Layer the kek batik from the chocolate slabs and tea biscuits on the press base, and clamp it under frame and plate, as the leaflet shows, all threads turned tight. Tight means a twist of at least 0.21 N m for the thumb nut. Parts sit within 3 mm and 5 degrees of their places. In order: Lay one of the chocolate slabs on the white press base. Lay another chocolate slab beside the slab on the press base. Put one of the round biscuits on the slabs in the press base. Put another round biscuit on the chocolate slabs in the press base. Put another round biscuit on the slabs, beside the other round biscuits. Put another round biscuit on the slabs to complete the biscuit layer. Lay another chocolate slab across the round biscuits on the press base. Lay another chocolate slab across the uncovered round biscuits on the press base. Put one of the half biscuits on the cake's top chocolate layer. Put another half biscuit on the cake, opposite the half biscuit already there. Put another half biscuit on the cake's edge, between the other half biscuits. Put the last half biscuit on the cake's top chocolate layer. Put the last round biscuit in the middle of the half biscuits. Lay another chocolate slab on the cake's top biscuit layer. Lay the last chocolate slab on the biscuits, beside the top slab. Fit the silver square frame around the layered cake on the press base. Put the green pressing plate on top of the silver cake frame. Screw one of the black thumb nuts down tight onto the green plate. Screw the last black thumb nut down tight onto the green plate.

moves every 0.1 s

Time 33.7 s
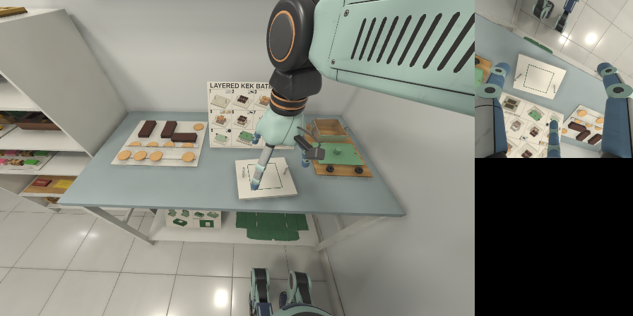C550 R523574309501600500400501508142t500418647i571541647m429541647e558506231

hold
hold
B501502500
B501505500
B502508500
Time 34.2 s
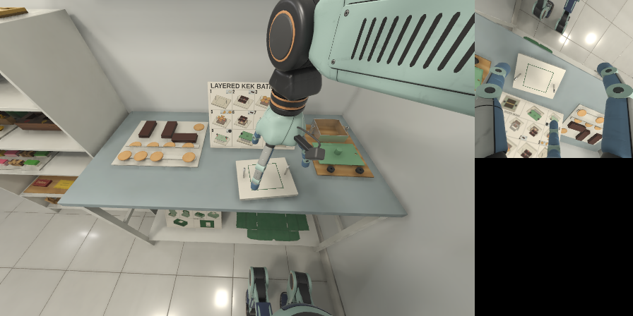C550 R523574309500600500400500508142t500418647i571541647m429541647e558506231

B503511500
B503513500
B503515501
B504517501
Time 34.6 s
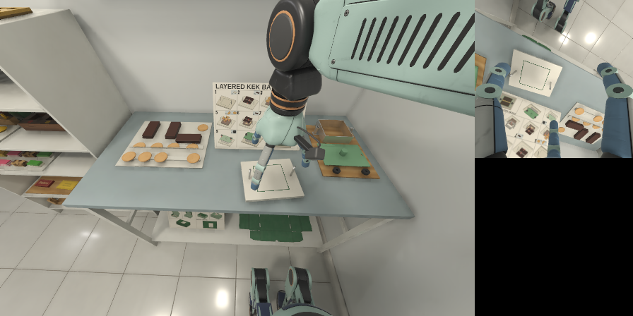C550 R523574309500600501400500508142t500418647i571541647m429541647e559506231

B505520500
B506522500
B506524501
B506526501
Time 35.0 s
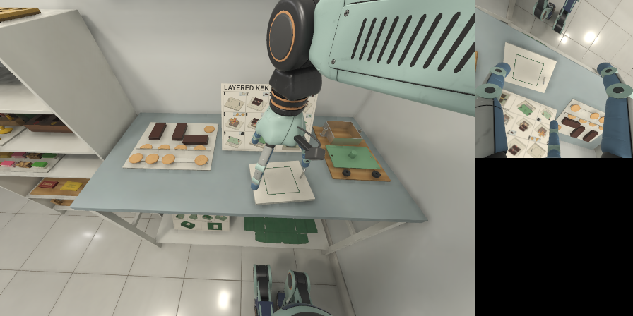C550 R523574309500600500400500508142t500418647i571541647m429541647e559506230

B507528501
B508530500
B508532500
B508533501
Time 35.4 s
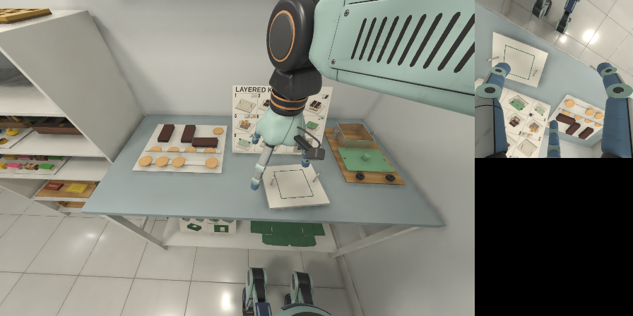C550 R523574309500600500400500508142t500418647i571541647m429541647e560506230

B508534501
B509535501
B509537501
B509538501
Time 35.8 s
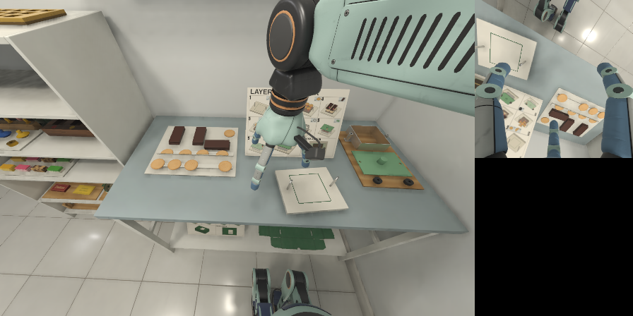C550 R523574309500600500400500508142t500418647i571541647m429541647e558506231

B509539501
B510540501
B510540501
B510540501
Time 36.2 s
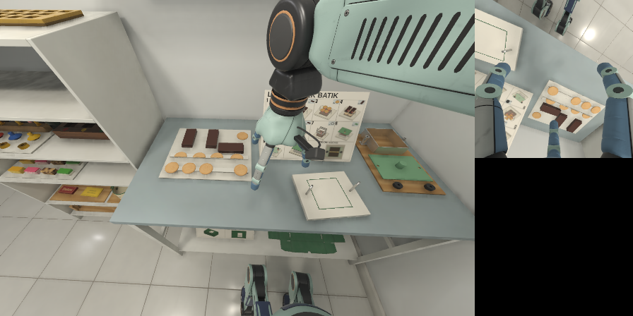C550 R523574309501600500400500508142t500418647i571541647m429541647e560506230

B510540501
B510540501
B510540500
B510540500
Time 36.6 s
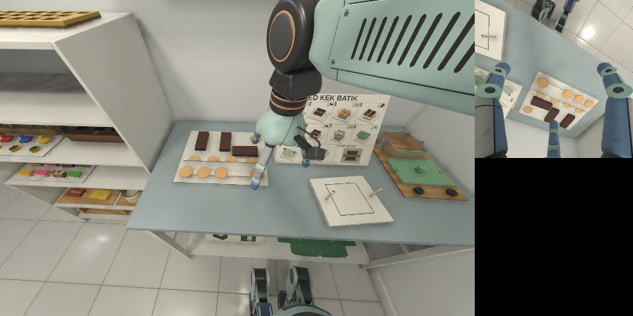C550 R523574309500600500400500508142t500418647i571541647m429541647e558506231

B510540501
B510539501
B509538501
B509537501
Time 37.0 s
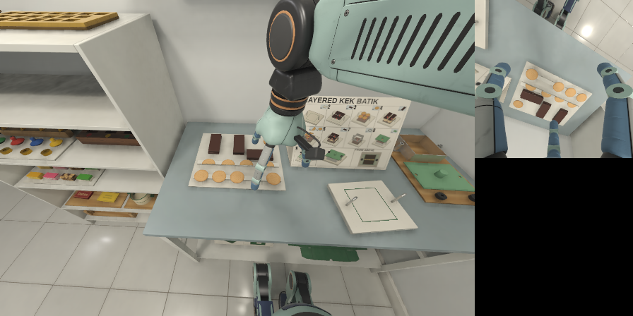C550 R523574309500600500400500508142t500418647i571541647m429541647e560506230

B509536501
B509535501
B508534501
B508532501
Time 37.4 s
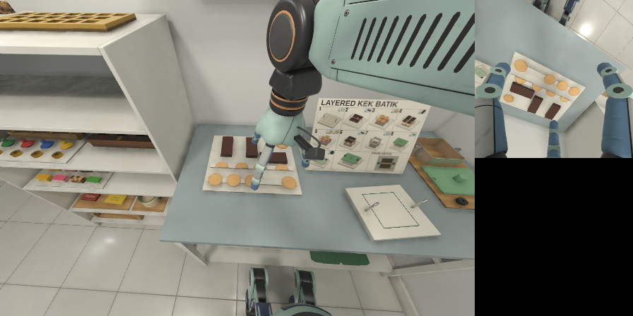C550 R523574309501600500400500508142t500418647i571541647m429541647e560506230

B507530500
B507529500
B507527501
B506525501
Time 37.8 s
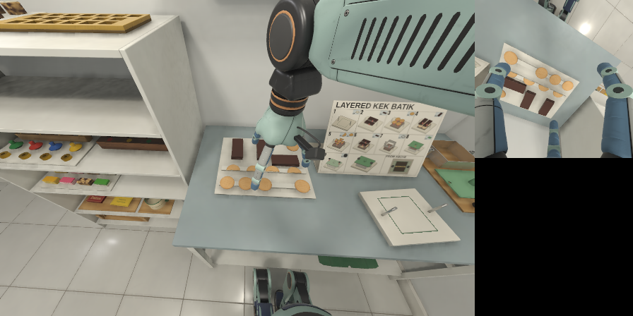C550 R523574309501600500400501508142t500418647i571541647m429541647e560506230

B505522501
B505520500
B505518500
B504516500
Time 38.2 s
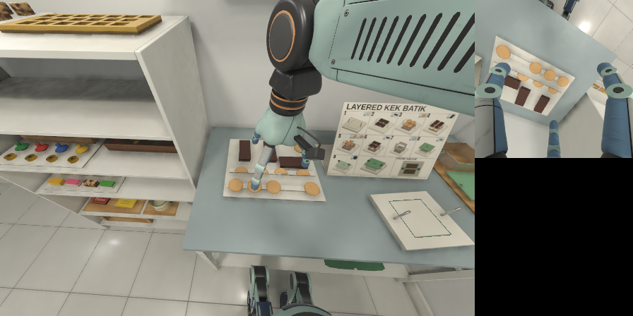C550 R523574309501600500400501508142t500418647i571541647m429541647e559506230

B503513501
B502510500
B502508500
B502506500
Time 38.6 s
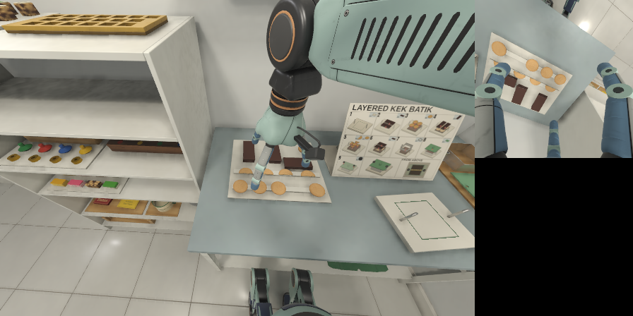C550 R523574309501600500400501508142t500418647i571541647m429541647e559506231

hold
hold
hold
hold
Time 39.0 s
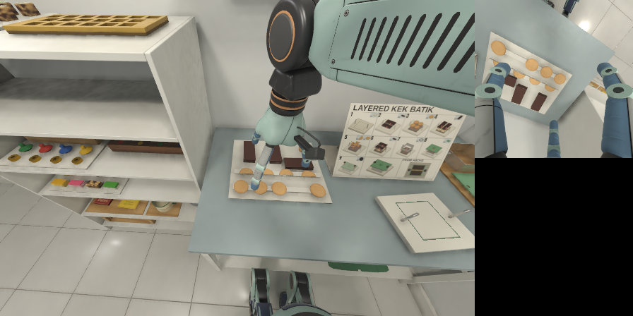C550 R523574309500600501400500508142t500418647i571541647m429541647e558506231

hold
R510491511500505500500t500504500i496498500m504498500
R521483523500512500500t500512500i490494500m510494500
R532487536500523500500i490494500m510494500
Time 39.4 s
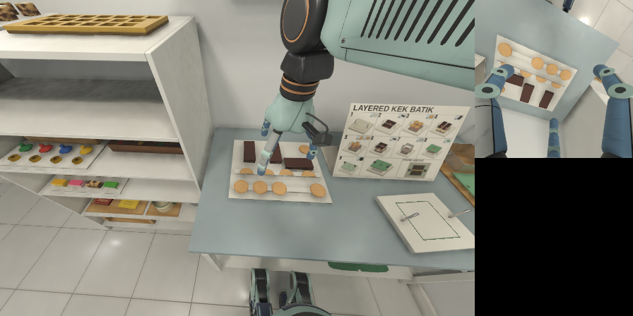C550 R529570316500600500402500521130t500427647i563536647m437536647e557506233

R539496544500533500500t500509499i491495499m509495499
R542500546500538500500t500506500i491495500m509495500
R541501544500539499500t500506500i490495500m510495500
R539501543500539499500t500506500i490494500m510494500
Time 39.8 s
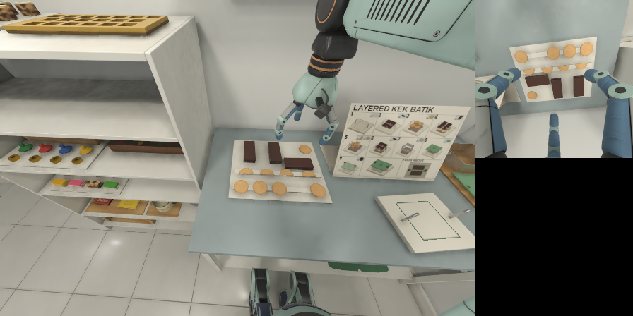C550 R547569335500600499428500569107t500436647i552530647m448530647e554509248

R538501543500539499500t500507500i492495500m508495500
R540502544500540499500t500507500i496498500m504498500
R540505543501539499500t500508500i498499500m502499500
R537518541501537499500t500499500i495497500m505497500
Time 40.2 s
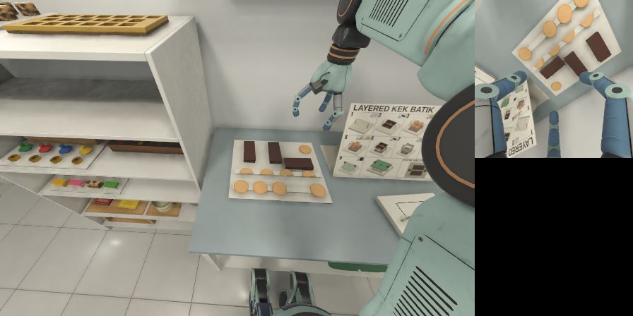C550 R564570353500600499478501598092t500445647i546527647m454527647e556517266

R531535535501533499500t500507500i484491498m516491498
R519552521501520499500t500503500i501500500m499500500
R507563508501507500500i505503500m495503500
R501567500
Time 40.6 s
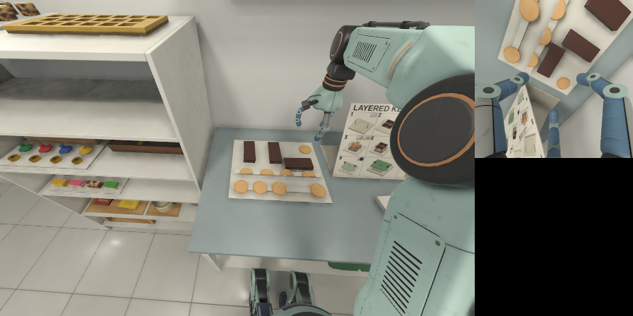C550 R571593361499600500503500600086t500447647i544525647m456525647e560524276

R499568499
R499566499
R500560499
R500547499
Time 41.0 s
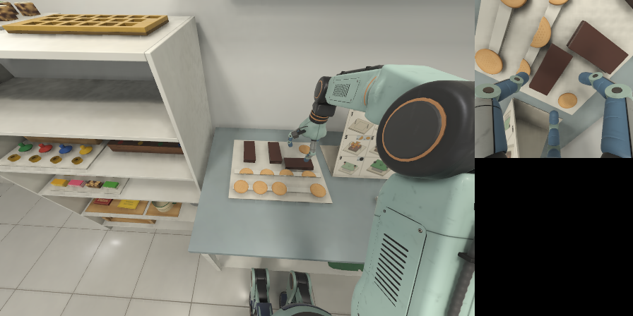C550 R570618361500600500502500600089t500447647i545526646m455526646e560527281

R500535500
R499518500
hold
hold
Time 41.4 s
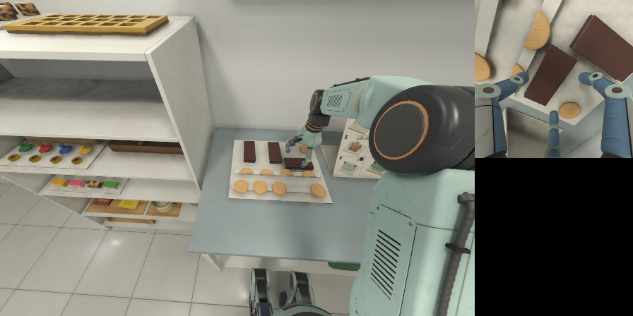C550 R570627361500600500502500600089t500447647i545526646m455526646e560530283

hold
R500500500
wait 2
R500508499
R499517499
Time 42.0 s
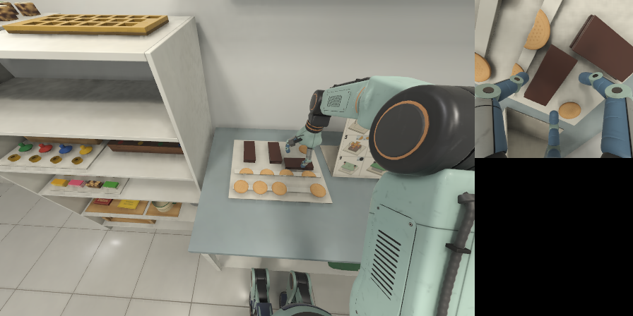C550 R570628361500600500502500600089t500447647i545526646m455526646e560530283

R499518499
R500515499
R500508500
hold
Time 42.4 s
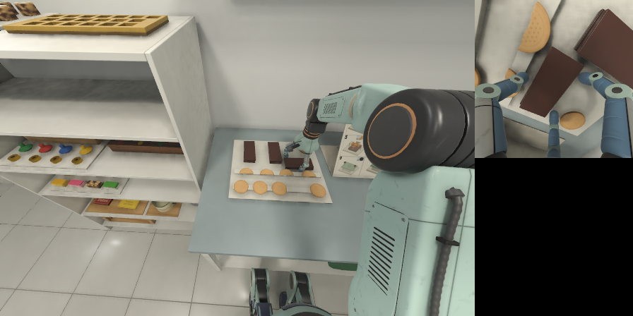C550 R570635361500600500502500600089t500447647i545526646m455526646e561532285

hold
hold
Rt500512500i490494500m510494500
hold
Rt500511500i490494500m510494500
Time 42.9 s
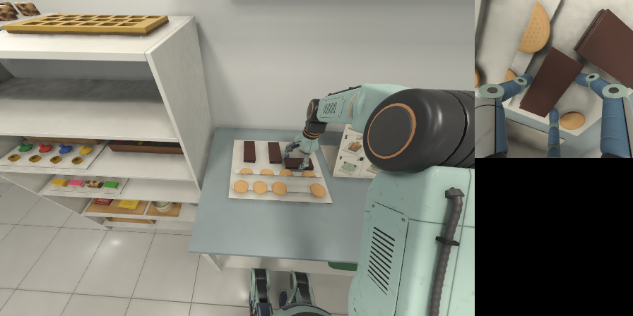C550 R570635361500600500502500600074t500455647i539523647m461523647e561532285

Rt500501499i498498499m502498499
Rt500503499i497497499m503497499
hold
Rt500508499i495495499m505496499
hold
Rm504495500
Rt500506499
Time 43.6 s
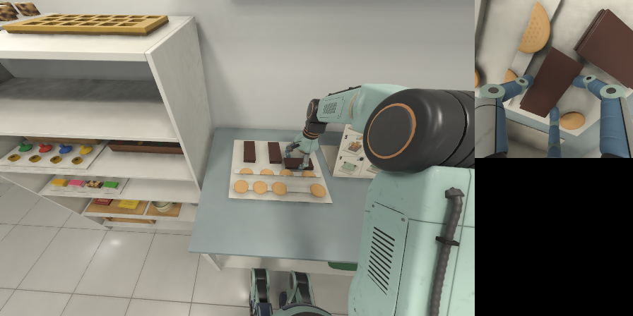C550 R570635361500600500502500600069t500456647i536522646m464522646e561532285

hold
R500496500
R500489500
R500477500i498495500m503495499
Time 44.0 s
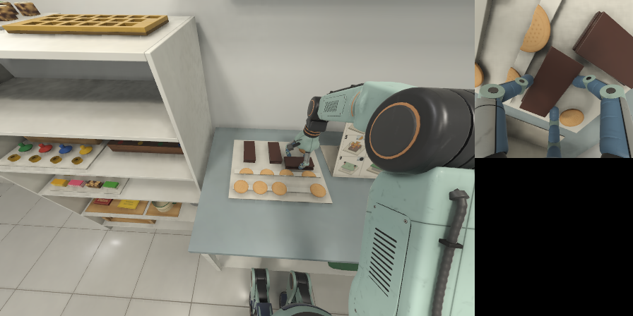C550 R570633361500600500502500600069t500455647i536521646m464521647e560531285

R501464500
R508457494
R520456484
R533466474t500507499m501495499
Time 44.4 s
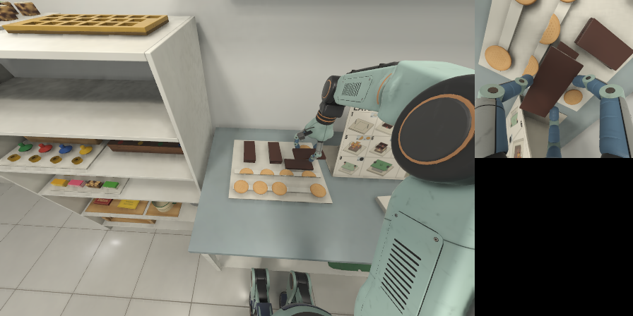C550 R576614356500600501502499600069t500455647i536521647m465521646e561524277

R543483466499499500500
R548496462499498500500
R550500460
R551500461500499499500
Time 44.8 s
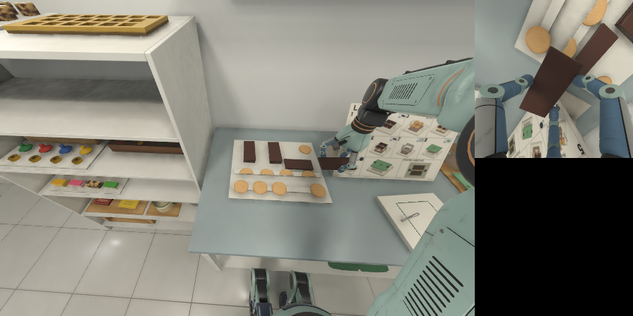C550 R596612340499600501500499600069t500455647i536521647m464521646e565518266

R552499463500498499500
R554500466499498499500
R555501468
R556501471499498499500
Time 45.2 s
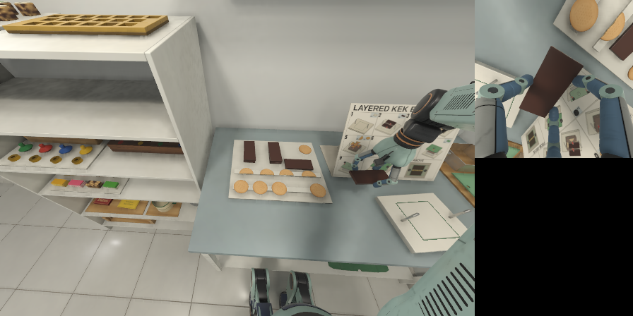C550 R620612325499600500498500600069t500455647i536521647m464521646e571516261

R558500473
R559500476500499499500
R561501478500499499500
R561503479499498500500
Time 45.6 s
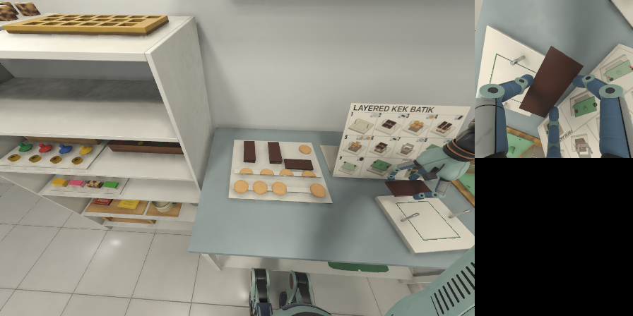C550 R645611315499600501495499600069t500455647i536521647m464521646e581520262

R560505480
R552516482500499499500
R537532487
R520539493
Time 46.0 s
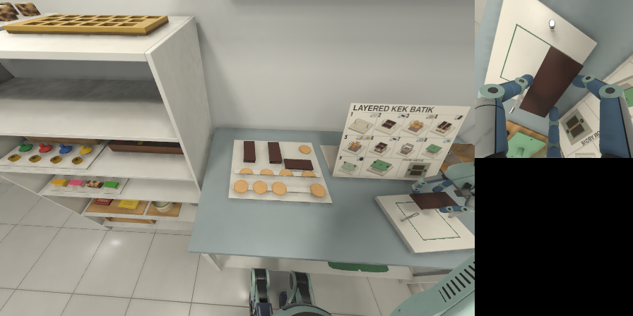C550 R665621308499600500494500600069t500455647i536521647m464521646e596527264

R508536498
R501525500
hold
hold
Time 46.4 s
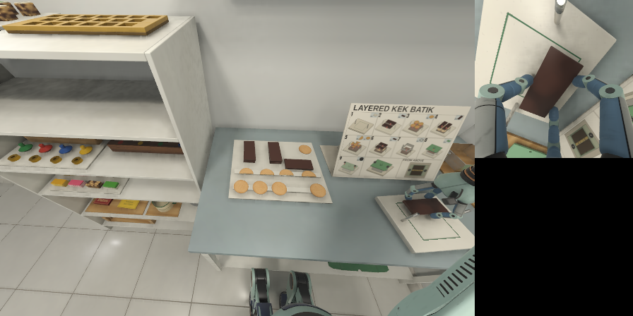C550 R666629308500600500494500600069t500455647i536521647m464521646e599531266

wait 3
R500500500
hold
hold
R498506500500499500500
R497511500
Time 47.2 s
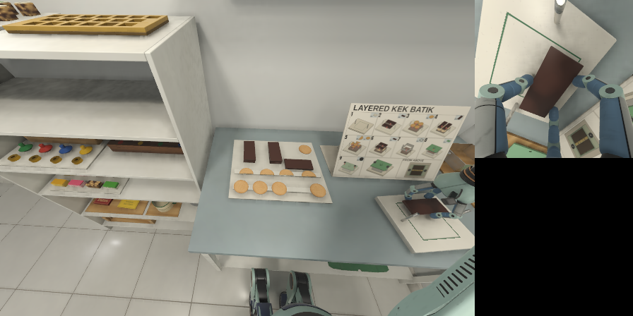C550 R666629308500600500494500600069t500455647i536521647m464521646e599531266

R498511500
R499508500
R500505500
R500501500
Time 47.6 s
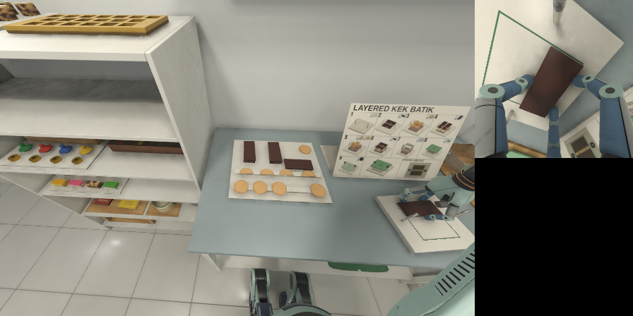C550 R665634308500600500493500600069t500455647i536521647m464521646e600532267

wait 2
R500500500t500505499i499496499m502496499
Rt500502500i500499500m501499500
Rt500499500i501501500m499501500
Rt500497500i503502500m497502500
Rt500497500m496501500
